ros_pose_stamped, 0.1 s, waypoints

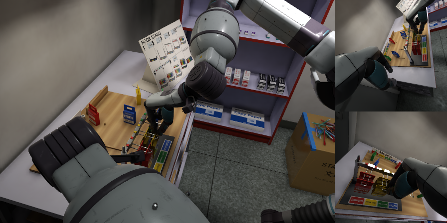R 643 31 189, 7 2 -100, 97 -24 6, 0, tips 21 43 154, 26 62 154, 9 56 79. L 711 332 252, 0 0 -100, -57 82 0, 11, tips 21 -36 153, 23 -81 155, 9 -54 93. Base. Camera 482 660 756, 16 -78 -60, -96 -26 8
right_pose: {position: {x: 0.6432, y: 0.0306, z: 0.1892}, orientation: {x: 0.788, y: 0.615, z: 0.031, w: 0.013}}
right_gripper: {position: 0.0000}
right_thumb: {thumb_x: 0.0211, thumb_y: 0.0434, thumb_z: 0.1538}
right_index: {index_x: 0.0257, index_y: 0.0621, index_z: 0.1543}
right_middle: {middle_x: 0.0088, middle_y: 0.0558, middle_z: 0.0789}
left_pose: {position: {x: 0.7107, y: 0.3323, z: 0.2524}, orientation: {x: -0.301, y: 0.954, z: 0.000, w: 0.001}}
left_gripper: {position: 0.0113}
left_thumb: {thumb_x: 0.0215, thumb_y: -0.0358, thumb_z: 0.1534}
left_index: {index_x: 0.0233, index_y: -0.0806, index_z: 0.1551}
left_middle: {middle_x: 0.0090, middle_y: -0.0544, middle_z: 0.0925}
base: {forward: 0.0000, left: 0.0000, turn_left: 0.000}

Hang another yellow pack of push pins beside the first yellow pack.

right_pose: {position: {x: 0.6439, y: 0.0276, z: 0.2087}, orientation: {x: 0.787, y: 0.615, z: 0.035, w: 0.014}}
right_gripper: {position: 0.0033}
right_thumb: {thumb_x: 0.0221, thumb_y: 0.0379, thumb_z: 0.1528}
right_index: {index_x: 0.0242, index_y: 0.0749, index_z: 0.1556}
right_middle: {middle_x: 0.0088, middle_y: 0.0553, middle_z: 0.0824}
left_gripper: {position: 0.0116}
left_thumb: {thumb_x: 0.0216, thumb_y: -0.0353, thumb_z: 0.1530}
left_index: {index_x: 0.0232, index_y: -0.0805, index_z: 0.1551}
left_middle: {middle_x: 0.0089, middle_y: -0.0544, middle_z: 0.0926}
base: {forward: -0.0002, left: -0.0003, turn_left: 0.000}
